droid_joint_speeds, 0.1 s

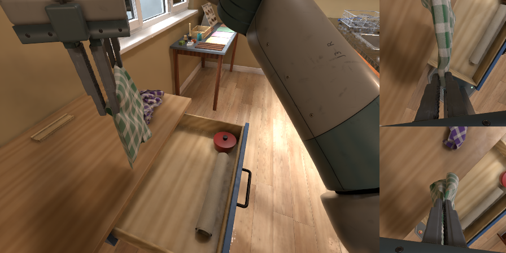R joints 117 0 -90 57 -67 105 60, 646 53 1198, 0 0 -100, 1 -100 0, 4. L joints 139 24 -103 110 -45 84 79, 433 56 1198, 0 0 -100, 1 -100 0, 11. Torso joints 652. Base. Head -14 41. Camera 138 -22 1384, 73 -19 -66, -25 -97 0

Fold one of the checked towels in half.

[0.00, 0.01, 0.00, 0.01, 0.00, 0.00, 0.00, 0.96, 0.00, -0.01, 0.00, -0.01, 0.00, 0.00, 0.00, 0.98, 0.000, 0.000, 0.000, 0.35, 0.00, 0.00]
